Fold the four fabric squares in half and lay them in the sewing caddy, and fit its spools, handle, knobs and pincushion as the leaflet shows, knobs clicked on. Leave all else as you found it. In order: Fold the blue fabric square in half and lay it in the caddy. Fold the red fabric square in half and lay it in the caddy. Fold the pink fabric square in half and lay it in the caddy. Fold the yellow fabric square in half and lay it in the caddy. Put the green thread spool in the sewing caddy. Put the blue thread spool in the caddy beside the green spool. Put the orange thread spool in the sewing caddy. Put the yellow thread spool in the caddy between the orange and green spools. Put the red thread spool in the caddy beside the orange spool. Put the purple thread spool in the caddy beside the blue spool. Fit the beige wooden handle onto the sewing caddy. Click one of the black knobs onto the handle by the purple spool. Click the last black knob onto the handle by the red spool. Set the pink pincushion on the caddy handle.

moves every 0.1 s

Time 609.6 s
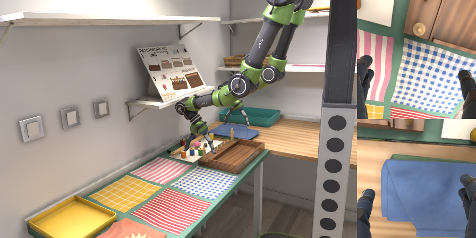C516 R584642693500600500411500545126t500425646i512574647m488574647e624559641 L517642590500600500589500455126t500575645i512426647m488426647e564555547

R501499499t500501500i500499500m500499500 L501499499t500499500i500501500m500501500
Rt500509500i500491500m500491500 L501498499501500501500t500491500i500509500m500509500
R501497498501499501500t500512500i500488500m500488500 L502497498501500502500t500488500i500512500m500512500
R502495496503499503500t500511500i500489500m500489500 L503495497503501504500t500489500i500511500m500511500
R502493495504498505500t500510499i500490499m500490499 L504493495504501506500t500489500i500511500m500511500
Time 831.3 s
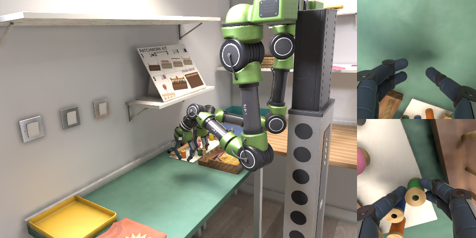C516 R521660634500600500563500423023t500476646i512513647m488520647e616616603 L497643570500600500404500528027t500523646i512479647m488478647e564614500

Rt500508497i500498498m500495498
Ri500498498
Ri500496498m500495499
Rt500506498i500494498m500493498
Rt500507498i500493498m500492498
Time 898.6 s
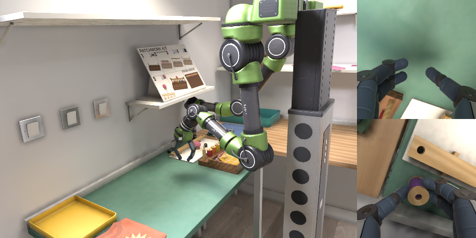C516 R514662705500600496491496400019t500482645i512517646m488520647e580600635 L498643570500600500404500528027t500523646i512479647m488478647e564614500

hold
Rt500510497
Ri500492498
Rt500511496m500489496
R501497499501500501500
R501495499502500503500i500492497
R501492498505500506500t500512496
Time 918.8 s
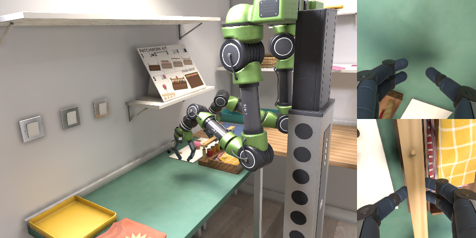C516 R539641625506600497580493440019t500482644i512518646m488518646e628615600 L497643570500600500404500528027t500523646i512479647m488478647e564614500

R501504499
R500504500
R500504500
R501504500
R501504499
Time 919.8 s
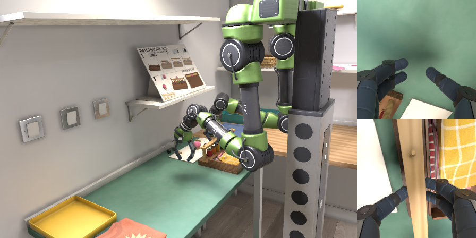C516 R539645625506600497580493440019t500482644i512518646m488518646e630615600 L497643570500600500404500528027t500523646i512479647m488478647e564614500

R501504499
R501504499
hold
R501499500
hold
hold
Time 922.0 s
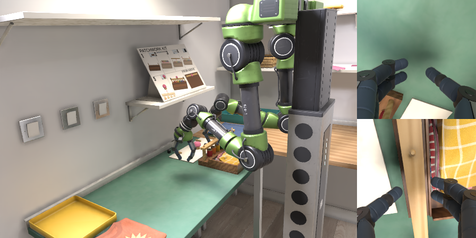C516 R539645625506600497580493440043t500469645i512530647m488530647e630615600 L497643570500600500404500528027t500523646i512479647m488478647e564614500

R501491500
R502484500500500502500
R501481500
R500483503501500503500
R497489508501502503500
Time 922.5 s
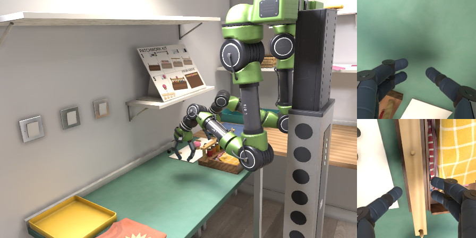C516 R539640625504600497580495440043t500469645i512530647m488530647e629615600 L498643570500600500404500528027t500523646i512479647m488478647e564614500

R492495517502505504500
R486499525503508504500
R483501531504511504500
R482502534504512504500
R485503534503512504500
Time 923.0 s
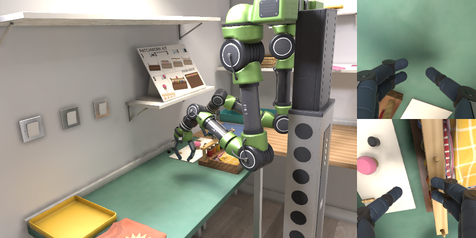C516 R534639635499600501573501431043t500469645i512530647m488530647e624616601 L497643570500600500404500528027t500523646i512479647m488478647e564614500

R489505532502512503500
R494508531502512503500
R498511531502513503500
R500515531501513502500
R502518530501513502500
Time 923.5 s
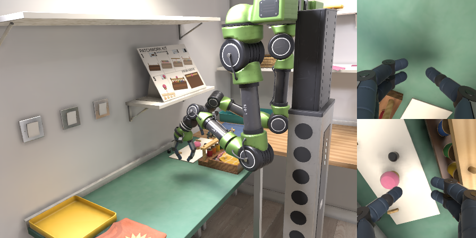C516 R531643648495600503560505420043t500469645i512530647m488530647e620616602 L498643570500600500404499528027t500523646i512479647m488478647e564614500

R502520529501512502500
R502521528500512501500
R501522528499512501500
R500522527498511500500
R500524523496509498500
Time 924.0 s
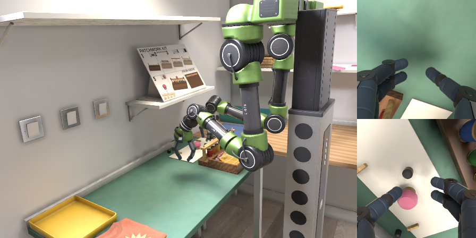C516 R531652660495600503545505411043t500469645i512530647m488530647e617616604 L498643570500600500404499528027t500523646i512479647m488478647e564614500

R500526518496507497500
R500526511496504496500
R500524505496502496500
R500519501497501496500
R501514500498500497500
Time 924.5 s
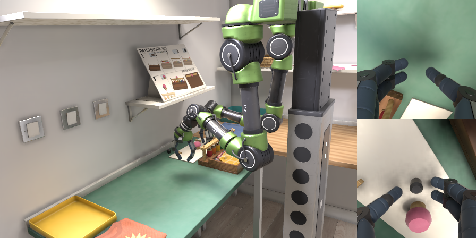C516 R531662665500600497540498408043t500469645i512530647m488530647e612615607 L497643570500600500404500528027t500523646i512479647m488478647e564614500

R501508500499500498500
hold
hold
hold
Rt500504500i500496500m500495500
Ri500495500
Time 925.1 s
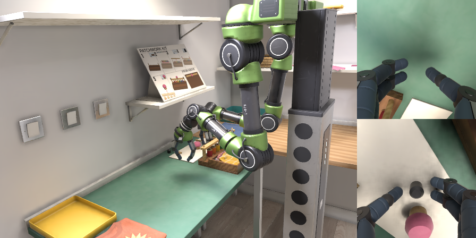C516 R531664665502600496539496408042t500470645i512529647m488529647e611615607 L498643570500600500404500528027t500523646i512479647m488478647e564614500

Rt500504500i500495500m500495500
Rt500504500i500495500m500495500
Rt500504500i500495500m500495500
Rt500504500i500495500m500495500
Rt500504500i500495500m500495500
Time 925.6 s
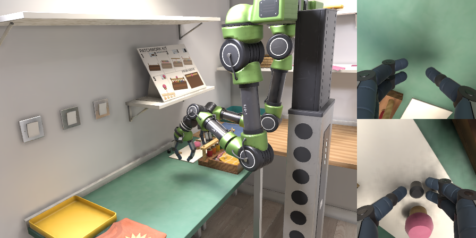C516 R531664665501600496539496408026t500477645i512521647m488521647e611615607 L498643570500600500404500528027t500523646i512479647m488478647e564614500

Rt500504500i500495500m500495500
Rt500504500i500495500m500495500
Rt500504500i500495500m500495500
Rt500504500i500495500m500495500
Rt500504500i500495500m500494500
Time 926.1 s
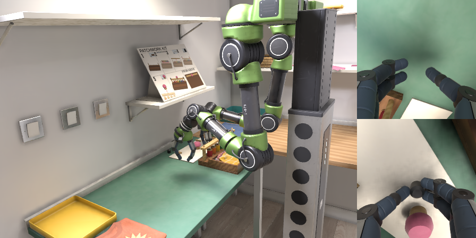C516 R531664665502600496539496408015t500482645i512514647m488515647e611615607 L498643570500600500404500528027t500523646i512479647m488478647e564614500

Rt500499500i500495500m500499500
Rt500506498i500495498m500494498
R501500499t500521490i500485493m500483492
Rt500534480i500476487m500474486
Rt500536477i500473485m500471484
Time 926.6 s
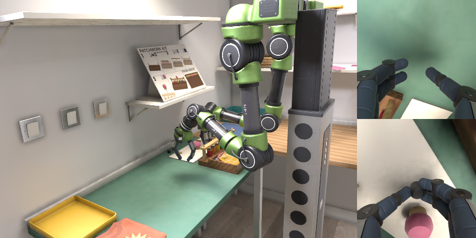C516 R531664665502600496539496408009t500486643i512512646m488512646e611615607 L497643570500600500404500528027t500523646i512479647m488478647e564614500

Rt500533479
Rt500531481i500472485m500471484
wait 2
R501496500
R501492500501500501500
R502486500502500502500
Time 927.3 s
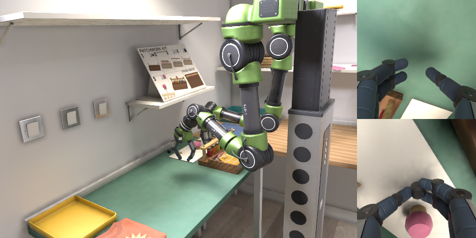C516 R531663665501600497540496408008t500486643i512512646m488512646e611615607 L497643570500600500404500528027t500523646i512479647m488478647e564614500

R503481499502500502500
R506477500
R509474501501501501500
R514472503500501501500
R518472504
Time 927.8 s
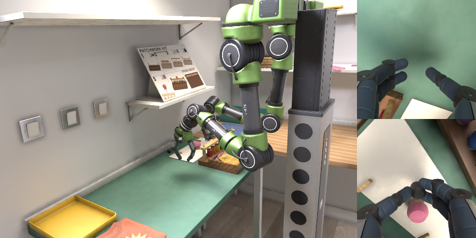C516 R534653665499600498539499408008t500486643i512512646m488512646e613615606 L497643570500600500404500528027t500523646i512479647m488478647e564614500

R523473505
R526474505499501501500
R529476505
R529478506t500530483i500472484m500470483
R529480506499501500500
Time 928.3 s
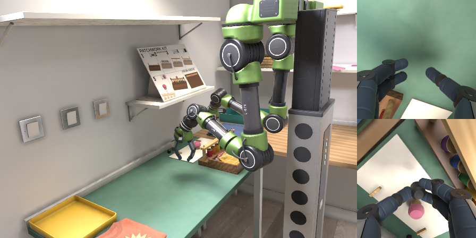C516 R544643668498600498538499407008t500486643i512512646m488512646e617616604 L498643570500600500404500528027t500523646i512479647m488478647e564614500

R530481506499501499500
R530482506498502498500
R531483506498502498500
R532485505497502497500
R533487504496502497500
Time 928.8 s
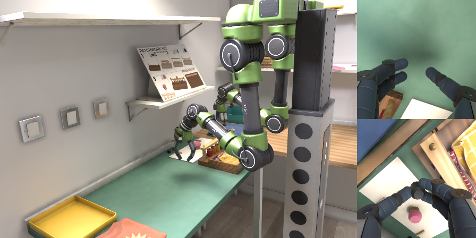C516 R555637670499600495536496407008t500486643i512511646m488512646e620616602 L498643570500600500404500528027t500523646i512479647m488478647e564614500

R533491502496502497500
R532495499496501497500
R530499497495500498500
R526501495495500498500
R521502495495500499500
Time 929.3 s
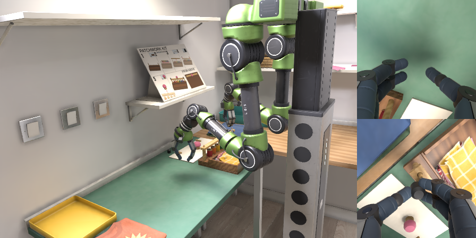C516 R569636670503599488534488407008t500486643i512511646m488512646e622616600 L498643570500600500404500528027t500523646i512479647m488478647e564614500

R515502496
R509501497
hold
hold
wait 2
R501501499
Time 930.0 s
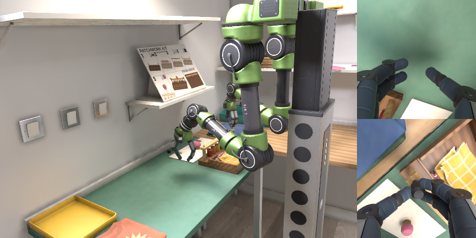C516 R572636669503599486534486407008t500486643i512511646m488512646e623616598 L498643570500600500404500528027t500523646i512479647m488478647e564614500

R501502499
R501503499
R500504499
R500504499t500530484i500471483m500470482
R500504499
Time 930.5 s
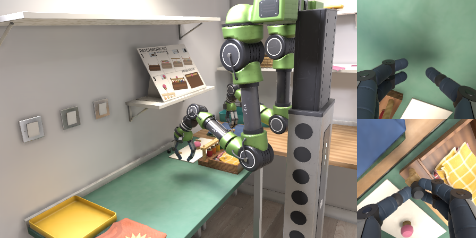C516 R571638669503599486534485407008t500486643i512511646m488512646e623616598 L498643570500600500404500528027t500523646i512479647m488478647e564614500

R501504499
R501504499
R501504499
R500504499
R500504499
